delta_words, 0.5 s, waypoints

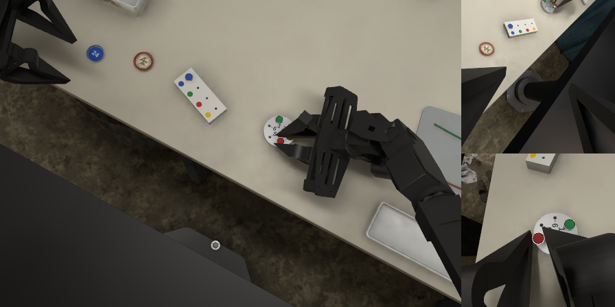R 79 821 186, -62 77 18, 25 -3 97, 12. L -216 673 261, 60 76 -26, 3 -35 -94, 66. Camera 852, 0 98 20, 100 0 0

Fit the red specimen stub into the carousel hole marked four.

R down 3 away 1 tipaway 0 close 2 L right 0
